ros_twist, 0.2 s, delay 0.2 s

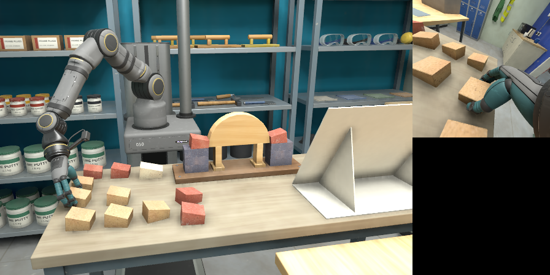R 509 -208 21, 6 38 -92, 99 -15 0, 48, tips 13 8 105, 18 69 106, 3 69 106. Base. Camera 1329 -2 423, -94 17 -30, 18 98 -1

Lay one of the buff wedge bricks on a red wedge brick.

twist: {linear: {x: -0.001, y: 0.001, z: 0.044}, angular: {x: 0.00, y: 0.00, z: 0.00}}
gripper: {position: 0.029}
thumb: {thumb_x: 0.000, thumb_y: 0.008, thumb_z: -0.006}
index: {index_x: 0.003, index_y: -0.013, index_z: -0.002}
middle: {middle_x: -0.001, middle_y: -0.014, middle_z: -0.002}
cmd_vel: {linear: {x: 0.000, y: 0.000}, angular: {z: 0.00}}
